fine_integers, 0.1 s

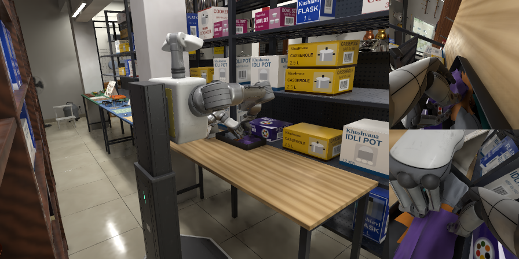R 672 199 53, 9 -15 -98, 6 99 -14, 16, tips 15 28 134, 17 74 135, 6 47 79, -11 44 70. L 595 195 56, 50 -12 -85, 0 99 -14, 18, tips 15 -28 134, 16 -76 136, 7 -46 78, -11 -43 70. Base. Camera -492 -1025 597, 49 82 -28, 85 -53 -6
67216,19912,5300,837,30337,-2224,1650,1485,2790,13397,1660,7422,13531,637,4698,7923,-1059,4428,6965,59495,19452,5630,-507,26067,-1845,1751,1480,-2771,13418,1573,-7636,13607,727,-4648,7824,-1059,-4269,7017,0,0,0

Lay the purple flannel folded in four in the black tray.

67216,20320,5352,854,30346,-1866,1792,1486,2630,13404,1601,7418,13501,620,4696,7946,-1063,4308,7147,59501,19875,5619,-446,26124,-1607,1731,1448,-2649,13403,1600,-7360,13543,627,-4748,8024,-1060,-4321,7162,-7,-17,0
